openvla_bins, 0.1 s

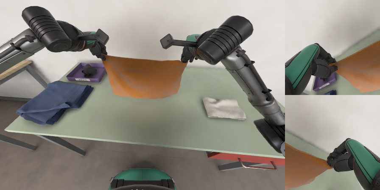R 175 -149 396, 10 27 96, 19 -95 24, 0, tips 16 42 124, 22 52 126, 4 51 126, -11 42 119, -28 49 109. L -170 -171 420, 3 32 95, -7 95 -32, 0, tips 16 -39 124, 21 -50 126, 3 -46 124, -12 -47 121, -28 -49 110. Base. Head 0 40. Camera 1295, 0 -68 -73

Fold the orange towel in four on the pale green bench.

128 128 128 128 128 128 0 128 128 128 128 128 128 128 128 128 128 128 128 128 128 128 128 128 128 128 128 128 1 128 128 128 128 128 128 128 128 128 128 128 128 128 128 128 128 128 128 128 128
